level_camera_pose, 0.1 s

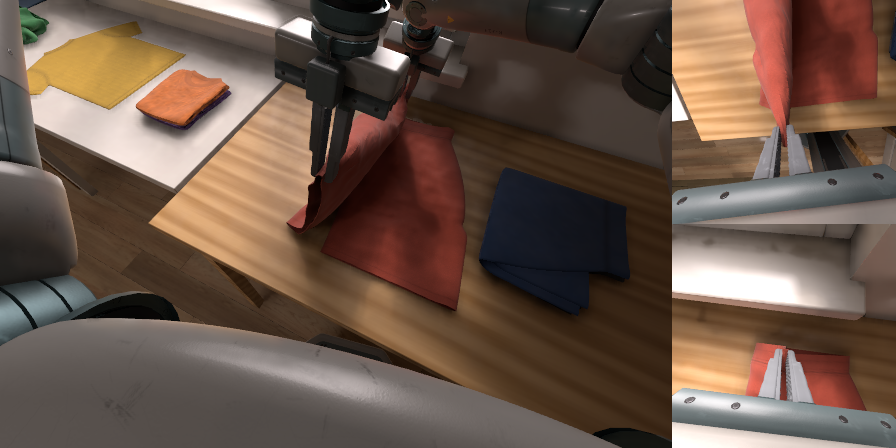R 176 433 646, 10 91 40, 90 9 -43, 8. L -16 305 272, -14 99 -9, 90 9 -43, 11. Base. Camera 536, 0 86 51, 100 0 0
R544608411510591540590509457008 L496576318486599491590509457011 B500500500

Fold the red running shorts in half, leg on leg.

R545608411508591541589512457005 L498576317484598491589511457005
